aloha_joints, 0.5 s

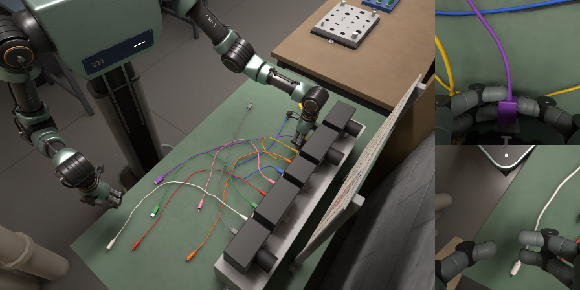R joints -14 15 125 16 -110 -41, 330 -280 88, 0 0 -100, 64 76 0, 21, tips 0 -20 130, 12 18 130, -12 19 131. L joints 31 24 53 22 -86 -93, 553 450 29, 2 -2 -100, -20 98 -2, 11, tips 0 16 129, 12 -8 130, -12 -15 131. Torso joints 798. Base. Camera 858 -217 954, -45 35 -82, 64 77 -2
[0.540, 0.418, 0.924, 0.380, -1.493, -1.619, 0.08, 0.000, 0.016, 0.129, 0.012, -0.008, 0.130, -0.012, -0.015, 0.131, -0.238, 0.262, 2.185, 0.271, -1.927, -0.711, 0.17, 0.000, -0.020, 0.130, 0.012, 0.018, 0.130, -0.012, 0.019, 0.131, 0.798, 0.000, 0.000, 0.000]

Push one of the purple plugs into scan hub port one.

[0.642, 0.400, 0.779, 0.343, -1.446, -1.656, 0.00, 0.000, -0.001, 0.119, 0.012, 0.006, 0.122, -0.012, 0.000, 0.123, -0.230, 0.256, 2.176, 0.265, -1.930, -0.716, 0.17, 0.000, -0.020, 0.130, 0.012, 0.019, 0.130, -0.012, 0.019, 0.131, 0.798, 0.000, 0.000, 0.000]
